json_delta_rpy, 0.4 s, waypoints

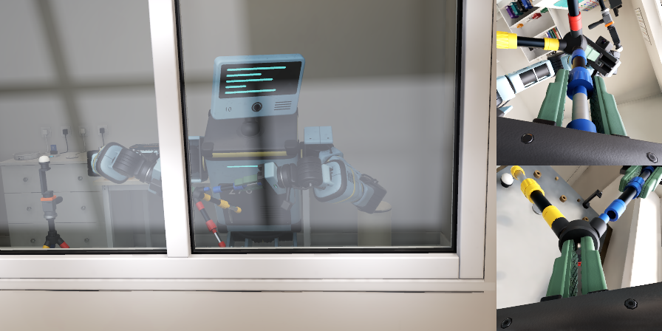R 521 -147 296, -1 90 -44, 55 38 75, 6. L 554 13 319, -18 -96 -20, 74 -26 62, 23. Base. Camera 2051 221 643, -98 -12 -17, -11 99 -4

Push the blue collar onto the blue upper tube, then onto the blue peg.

{"right": {"position": {"x": -0.5, "y": -0.1, "z": 0.8}, "rotation": {"roll": 0.2, "pitch": 0.0, "yaw": 0.0}, "grip": 0.00}, "left": {"position": {"x": -11.2, "y": -21.0, "z": 1.7}, "rotation": {"roll": -0.2, "pitch": -0.1, "yaw": 1.1}, "grip": 0.00}, "base": {"forward": 0.5, "left": -0.2, "turn_left": 0.0}}
